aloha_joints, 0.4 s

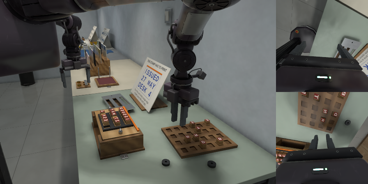R joints 98 64 -119 110 -69 -3 141, 415 -305 871, -1 0 -100, -11 -99 0, 28. L joints 94 69 -112 130 -75 -11 52, 330 256 891, 0 0 -100, 99 -13 0, 110. Torso joints 750. Base. Camera -87 -661 1203, 63 69 -36, 74 -67 -1
[1.635, 1.203, -1.951, 2.278, -1.308, -0.190, 0.916, 1.00, 1.715, 1.110, -2.077, 1.919, -1.196, -0.061, 2.459, 0.25, 0.750, 0.000, 0.000, 0.000]

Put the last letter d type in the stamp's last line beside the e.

[1.629, 1.201, -1.955, 2.274, -1.301, -0.198, 0.912, 1.00, 1.634, 1.064, -2.098, 1.622, -1.095, 0.003, 2.579, 0.25, 0.752, 0.000, 0.000, 0.000]
